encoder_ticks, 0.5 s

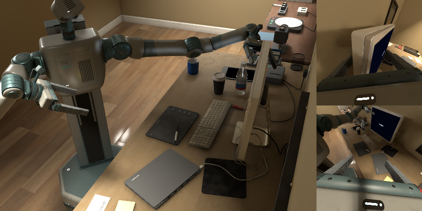R joints 79 31 -41 99 -62 89 -21, 542 -36 460, -19 78 -60, 98 16 -10, 128. L joints -6 74 64 38 -74 92 -53, 405 914 334, 92 -26 -28, -16 -93 33, 128. Torso joints 654. Camera 1663 -55 1199, -77 24 -59, 33 94 -6
2951,2400,1581,3178,1340,3055,1811,128,1983,2891,2775,2482,1203,3095,1443,128,654

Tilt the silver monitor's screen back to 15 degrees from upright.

2954,2398,1581,3175,1340,3057,1812,128,1983,2894,2775,2481,1204,3096,1444,128,648
